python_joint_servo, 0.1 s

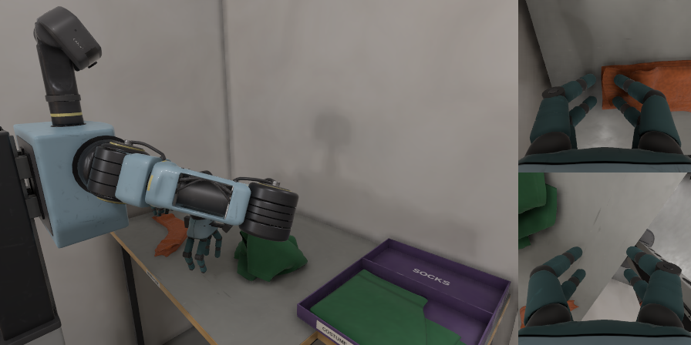R joints 69 54 -92 140 -113 87 62, 288 -139 116, 0 0 -100, -91 -42 0, 59, tips 19 -38 131, 19 37 131, -19 37 131, -19 -37 131. L joints 20 54 -20 73 57 -85 87, 454 490 19, 0 0 -100, 0 -100 0, 23, tips 18 20 131, 19 -19 131, -19 -19 131, -19 20 131. Torso joints 744. Base. Camera -105 -785 574, 66 70 -27, 72 -69 -3
right.servo_j([1.196, 0.943, -1.611, 2.435, -1.979, 1.512, 1.074])
right.gripper.move(0.059)
right.move_thumb(0.019, -0.038, 0.131)
right.move_index(0.019, 0.037, 0.131)
right.move_middle(-0.019, 0.037, 0.131)
right.move_ring(-0.019, -0.037, 0.131)
left.servo_j([0.353, 0.945, -0.345, 1.277, 0.989, -1.477, 1.522])
left.gripper.move(0.023)
left.move_thumb(0.018, 0.020, 0.131)
left.move_index(0.019, -0.019, 0.131)
left.move_middle(-0.019, -0.019, 0.131)
left.move_ring(-0.019, 0.020, 0.131)
torso.move(0.744)
base.move(0.000, 0.000, 0.000)

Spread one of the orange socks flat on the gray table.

right.servo_j([1.196, 0.942, -1.611, 2.434, -1.979, 1.513, 1.075])
right.move_thumb(0.019, -0.037, 0.131)
right.move_index(0.019, 0.038, 0.131)
left.servo_j([0.359, 0.944, -0.347, 1.258, 0.985, -1.472, 1.508])
left.gripper.move(0.024)
left.move_index(0.019, -0.020, 0.131)
left.move_middle(-0.019, -0.020, 0.131)
